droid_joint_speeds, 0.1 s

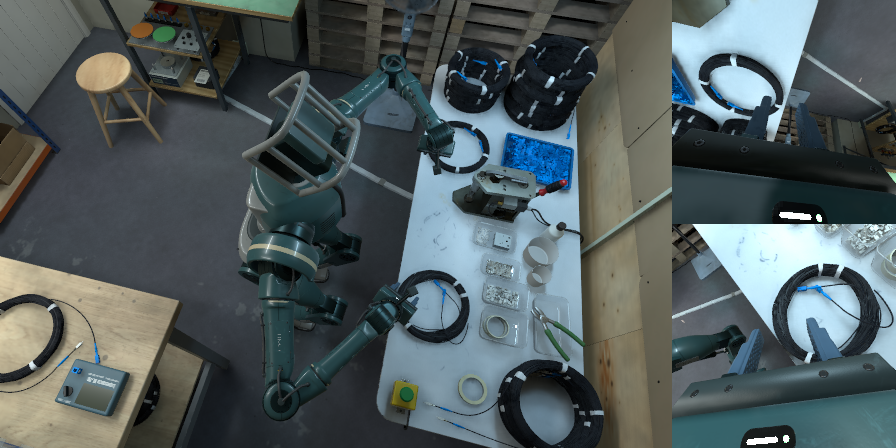R joints 51 74 -59 132 -94 47 -11, 390 -154 886, 32 63 -71, 90 -44 0, 58. L joints 95 64 -91 120 77 -111 -38, 390 351 917, 2 42 -91, -100 2 -1, 33. Torso joints 310. Base. Camera 276 -542 2053, -11 43 -90, 97 24 0

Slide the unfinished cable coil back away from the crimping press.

done
